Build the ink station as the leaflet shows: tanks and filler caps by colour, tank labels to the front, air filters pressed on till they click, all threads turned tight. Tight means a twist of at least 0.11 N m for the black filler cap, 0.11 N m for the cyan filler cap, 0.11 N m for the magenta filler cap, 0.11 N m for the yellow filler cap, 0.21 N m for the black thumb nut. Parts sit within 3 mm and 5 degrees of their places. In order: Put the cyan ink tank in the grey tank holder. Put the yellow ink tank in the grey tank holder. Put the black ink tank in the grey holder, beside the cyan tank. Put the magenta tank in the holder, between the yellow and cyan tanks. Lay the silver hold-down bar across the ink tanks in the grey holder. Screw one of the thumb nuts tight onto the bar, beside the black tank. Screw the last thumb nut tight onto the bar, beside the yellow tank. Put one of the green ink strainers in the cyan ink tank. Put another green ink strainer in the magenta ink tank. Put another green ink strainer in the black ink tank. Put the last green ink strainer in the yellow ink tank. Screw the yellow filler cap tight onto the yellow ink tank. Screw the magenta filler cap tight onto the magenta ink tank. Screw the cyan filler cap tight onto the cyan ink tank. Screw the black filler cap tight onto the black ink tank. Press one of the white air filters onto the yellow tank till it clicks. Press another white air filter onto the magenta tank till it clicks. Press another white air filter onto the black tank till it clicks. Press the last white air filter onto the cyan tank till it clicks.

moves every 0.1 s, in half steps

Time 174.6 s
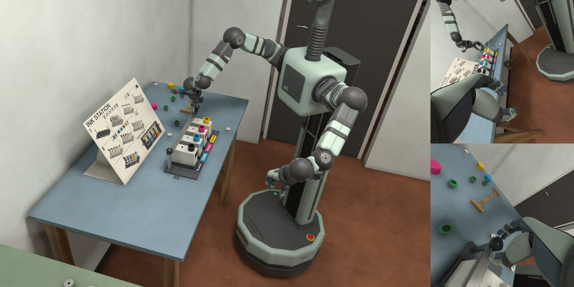C536 R486727636499600499522501597038t512514604i520565605m505565605r491534553e526634631 L566710480501600500543500410038t513486605i520435605m505435605r492466556e615631505

R501498502501392502500
R501498502500390500500r500500502
R501500502500392500500
R501500502498392501500
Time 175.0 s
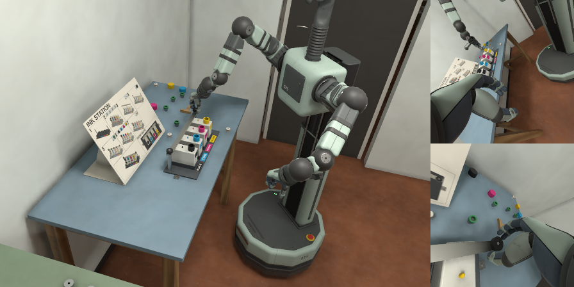C536 R486727635500600500442500581038t512514604i520565605m505564605r491534555e534623631 L566710480501600500543500410038t513486605i520435605m505435605r492466556e615632505

R501500504498390501500
R501498504498392501500
R501498502498394501500
R501500502499404503500
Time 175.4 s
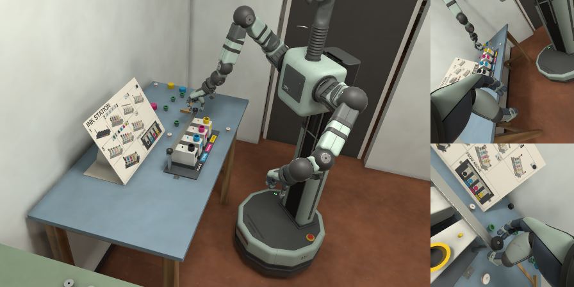C536 R487727635500600500401500513038t512514604i520565605m505564605r491534555e535615641 L566710480501600500543500410038t513486605i520435605m505435605r492466556e615632505

R499500503499414503500
R499498503500418500500
R499498503500418500500
R499498503498418501500
